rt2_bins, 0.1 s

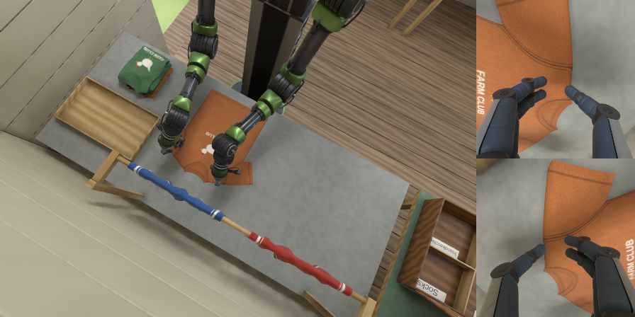R 623 -119 67, 0 0 -100, -96 28 0, 29, tips 0 -24 146, 12 22 146, -12 22 147. L 624 131 66, 0 0 -100, 96 27 0, 27, tips 0 23 145, 12 -22 147, -12 -22 147. Base. Camera 781 250 1157, -23 -8 -97, -50 86 5

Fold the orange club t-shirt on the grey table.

0 129 131 126 128 128 126 198 128 128 128 128 128 128 128 128 128 129 131 126 128 128 128 199 128 128 128 128 128 128 128 128 128 128 128 128
